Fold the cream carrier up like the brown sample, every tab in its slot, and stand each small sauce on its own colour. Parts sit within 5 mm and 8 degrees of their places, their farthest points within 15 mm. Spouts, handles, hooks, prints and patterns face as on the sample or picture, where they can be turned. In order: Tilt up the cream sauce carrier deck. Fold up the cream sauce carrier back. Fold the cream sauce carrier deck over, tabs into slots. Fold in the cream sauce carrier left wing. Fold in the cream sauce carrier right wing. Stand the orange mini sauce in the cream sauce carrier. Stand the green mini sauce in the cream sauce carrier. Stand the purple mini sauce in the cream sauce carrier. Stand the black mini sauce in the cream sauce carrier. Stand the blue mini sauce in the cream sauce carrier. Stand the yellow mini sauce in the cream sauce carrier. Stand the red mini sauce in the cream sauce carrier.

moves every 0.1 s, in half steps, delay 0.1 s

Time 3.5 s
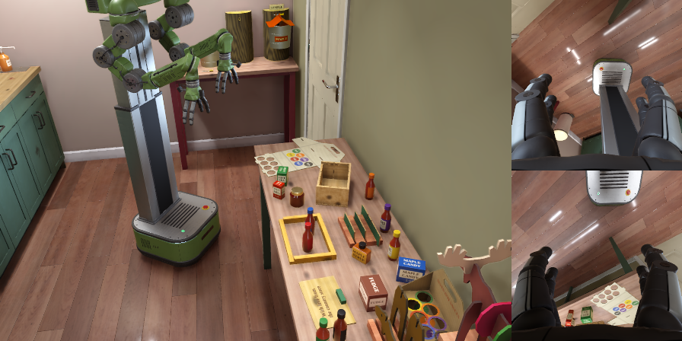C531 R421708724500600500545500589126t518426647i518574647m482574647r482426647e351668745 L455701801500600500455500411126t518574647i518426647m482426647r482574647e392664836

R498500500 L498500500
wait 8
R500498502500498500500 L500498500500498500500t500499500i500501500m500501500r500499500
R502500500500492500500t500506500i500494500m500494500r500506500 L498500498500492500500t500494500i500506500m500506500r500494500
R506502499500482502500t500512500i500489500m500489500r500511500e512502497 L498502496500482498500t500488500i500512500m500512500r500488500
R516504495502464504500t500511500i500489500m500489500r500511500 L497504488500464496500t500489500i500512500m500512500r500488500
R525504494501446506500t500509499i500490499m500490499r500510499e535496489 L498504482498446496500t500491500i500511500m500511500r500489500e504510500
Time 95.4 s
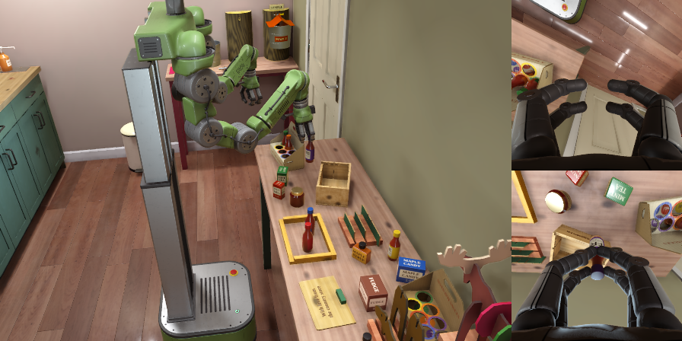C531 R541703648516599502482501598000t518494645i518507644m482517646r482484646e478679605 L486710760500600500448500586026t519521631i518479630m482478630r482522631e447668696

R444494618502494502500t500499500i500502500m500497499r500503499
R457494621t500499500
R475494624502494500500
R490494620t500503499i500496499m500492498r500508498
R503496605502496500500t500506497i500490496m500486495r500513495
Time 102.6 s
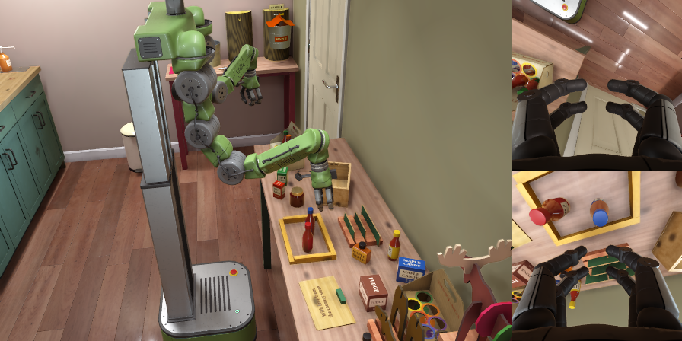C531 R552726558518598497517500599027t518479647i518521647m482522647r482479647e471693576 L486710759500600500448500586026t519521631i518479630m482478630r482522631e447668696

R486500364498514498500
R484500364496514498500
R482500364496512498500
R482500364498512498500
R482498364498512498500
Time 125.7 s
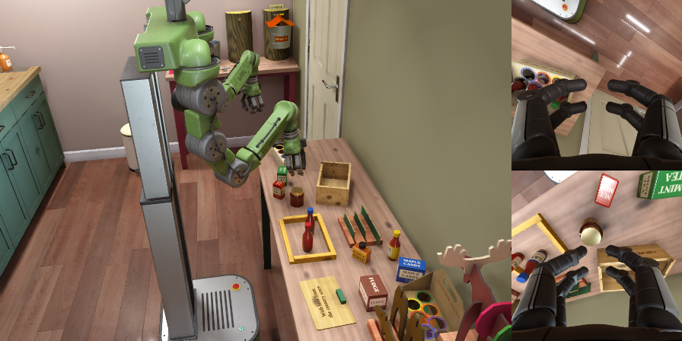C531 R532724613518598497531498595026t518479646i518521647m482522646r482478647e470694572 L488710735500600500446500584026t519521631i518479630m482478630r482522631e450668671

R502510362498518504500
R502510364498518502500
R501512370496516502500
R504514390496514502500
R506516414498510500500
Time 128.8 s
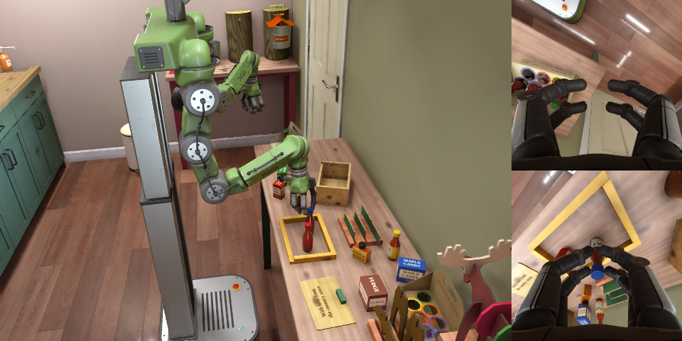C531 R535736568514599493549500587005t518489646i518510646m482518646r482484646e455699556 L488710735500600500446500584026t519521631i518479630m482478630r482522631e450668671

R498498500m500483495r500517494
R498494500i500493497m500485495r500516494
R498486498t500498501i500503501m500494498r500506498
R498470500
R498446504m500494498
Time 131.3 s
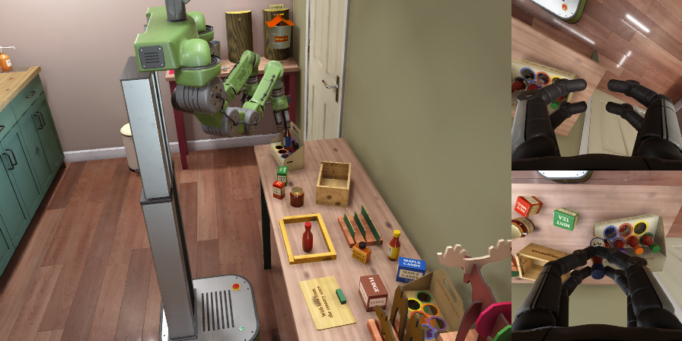C531 R522707683515599501484502599000t518492644i518504644m482517647r482485647e481666616 L488710735500600500446500584026t519521631i518479630m482478630r482522631e450668671

R498558522504486498500
R500542504504492498500t500502499i500498499m500490497r500510496
R500524500t500506498i500492497m500485495r500516494
R498512498t500506497i500491496m500483494r500517493
R498504498i500493497m500485494r500516494
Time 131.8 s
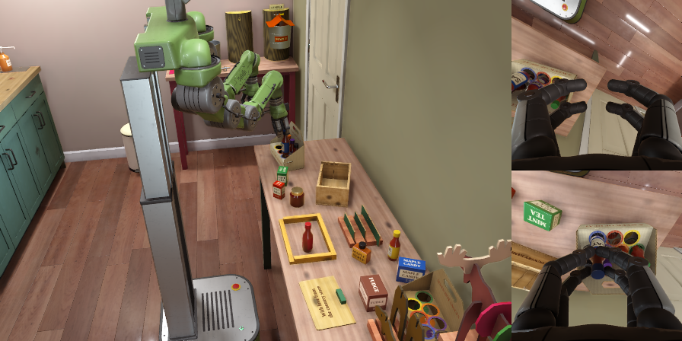C531 R521720691515599503473501596000t518492645i518505644m482518647r482485647e480665618 L488710735500600500446500584026t519521631i518479630m482478630r482522631e450668671

Rt500498501i500503501m500494498r500506498
Rt500497501
hold
Rt500502499i500497499m500490497r500510496
Rt500506497i500492496m500485494r500515493
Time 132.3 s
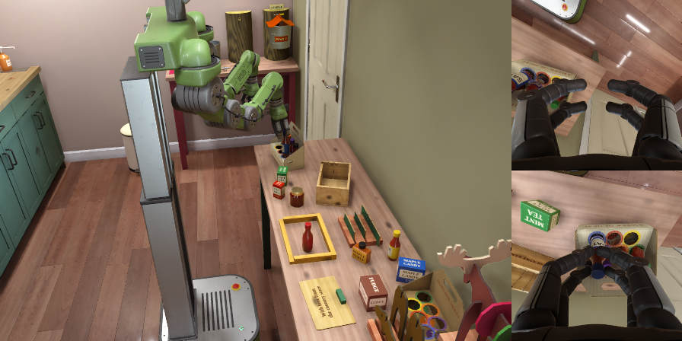C531 R521720691515599504473501596001t518490645i518507644m482518647r482485647e480666618 L488710735500600500446500584026t519521631i518479630m482478630r482522631e450668671

Rt500507497i500490496m500483494r500517493
Rt500505498i500493497m500484494r500515494e498476498
R498496496t500498501i500503501m500494498r500506498
Rt500497501
Ri500503501r500506498
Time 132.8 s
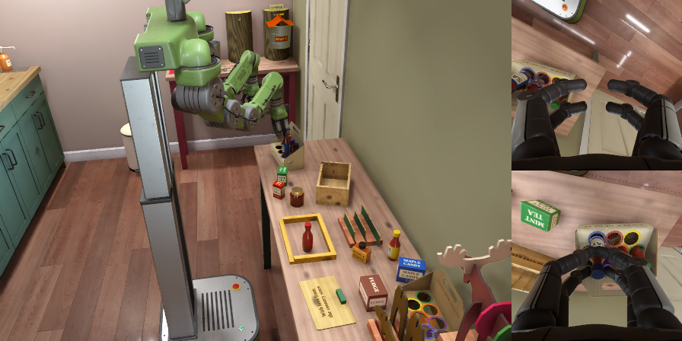C531 R521720691515599504473500596000t518491645i518506644m482518647r482485647e480666618 L488710735500600500446500584026t519521631i518479630m482478630r482522631e450668671

Rt500502500i500498500m500490497r500510497
Rt500506497i500492496m500484494r500515494
Rt500507497i500490496m500483494r500517493
Ri500492496
Rt500499500i500501500m500492497r500508497
Rt500497501i500503501m500494498r500506498
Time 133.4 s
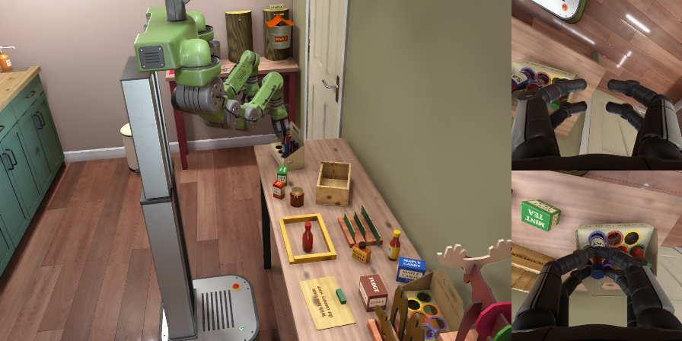C531 R521720691515599504473500596000t518492644i518504643m482517647r482485647e480666618 L488710735500600500446500584026t519521631i518479630m482478630r482522631e450668671

Ri500503501
Rt500501500i500499500m500491497r500509497
Rt500506498i500493497m500485495r500515494
Rt500507497i500491496m500483494r500517493
R496498498
R496502500t500498501i500501501m500493498r500507498
R496512500i500503501m500495498r500506498
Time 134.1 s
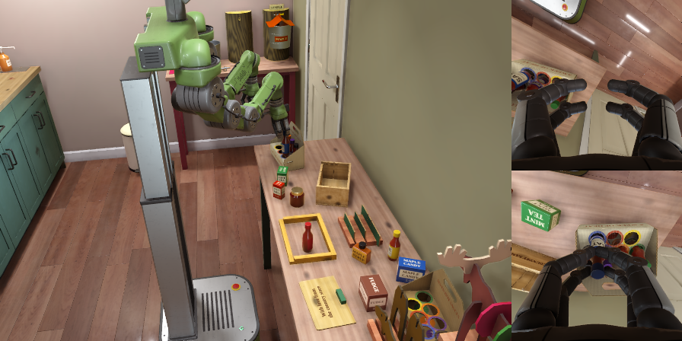C531 R521720691515599504473500596000t518493644i518505643m482517647r482485647e480666618 L488710735500600500446500584026t519521631i518479630m482478630r482522631e450668671

R498522498t500498501m500494498
R498536496t500501500i500499500m500492498r500509497
R498546498t500505498i500493497m500486495r500514494
R498546498t500507497i500490496m500483494r500517493
R500538498i500492496
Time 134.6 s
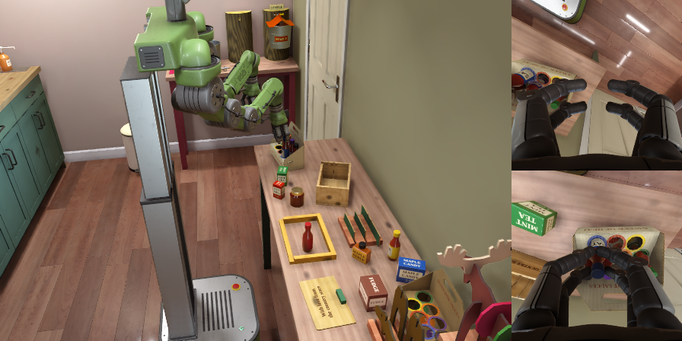C531 R521728691515599503473501596000t518492645i518505644m482518647r482485647e480666618 L488710735500600500446500584026t519521631i518479630m482478630r482522631e450668671

R498524498t500498501i500502501m500493498r500507498
R498512496i500503501m500494498r500506498
hold
Rt500501499i500499499m500492497r500509497
R498498498t500505498i500493497m500486495r500514495
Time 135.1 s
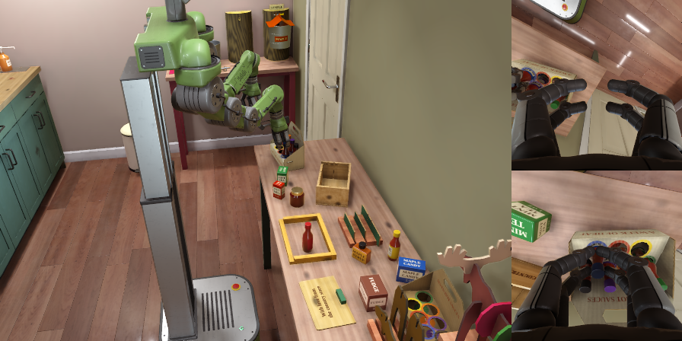C531 R521735691515599504473501596000t518491646i518507645m482518647r482485647e480666618 L488710735500600500446500584026t519521631i518479630m482478630r482522631e450668671

Rt500506497i500491496m500483494r500517493
hold
Rt500498501i500502501m500493498r500507498
Ri500503501m500494498r500506498
Rm500494498 L498498500
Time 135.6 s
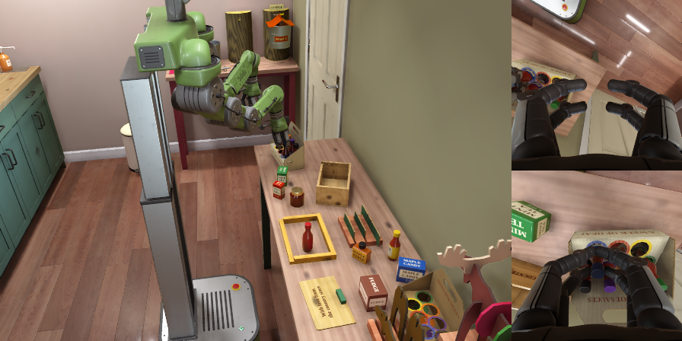C531 R521735691515599504473500596000t518491645i518506644m482518647r482485647e480666618 L488710735500600500446500584026t519521631i518479630m482478630r482522631e450668671

Rt500496500i500505501m500496498r500503498 L495498512
Rt500492501i500510502m500500499r500498499 L489498529
Rt500489501i500513502m500503499r500495499 L483500559
Ri500511502m500504500r500495500 L476502586
R498494498r500496500 L472502608
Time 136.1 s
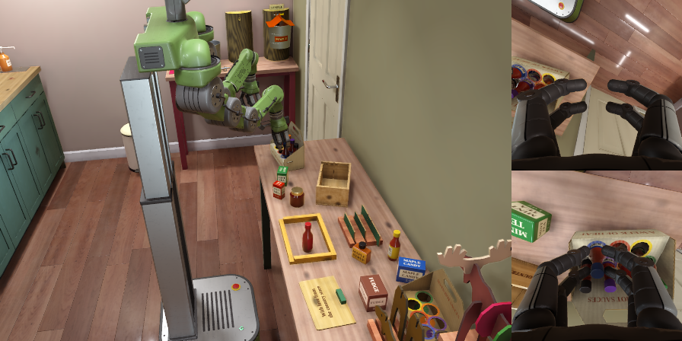C531 R521735691515599504473500596020t518481647i518517646m482519646r482481646e480666618 L486711745500600500446500584026t519521631i518479630m482478630r482522631e452667676

R496488498i500503500m500501500 L469500622
R498468498 L467500628
R501448492 L467500626
R511440467500502500500 L470498614
R526446438500506500500 L473496598
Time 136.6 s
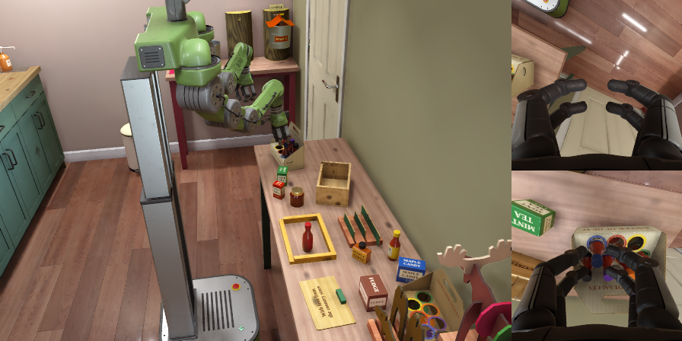C531 R522725689516599504473500596027t518479647i518521647m482521646r482478647e480669616 L477712781500600498446501584026t519521631i518479630m482478630r482522631e456659708

R542464407498510498500 L480496569
R552484384498510498500 L486496541
R557498375498512498500 L493498515
R559504373498512498500
R559506375498512498500
